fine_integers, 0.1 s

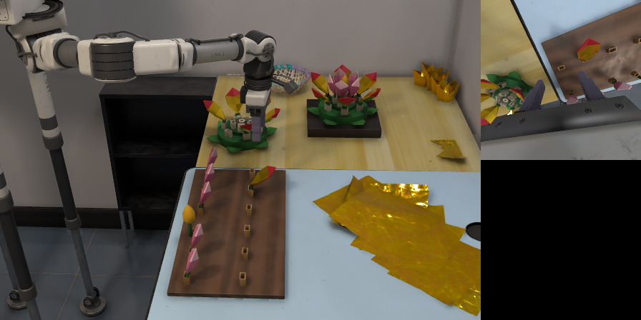R 775 22 159, -1 -2 -100, 0 -100 2, 66. Base. Camera 999 -1337 942, -17 83 -54, 98 18 -3
77502,2172,15859,31248,36,-150,6579,0,0,0

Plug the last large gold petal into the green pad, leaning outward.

77938,-3020,14858,31302,1133,-531,6579,-19,13,0
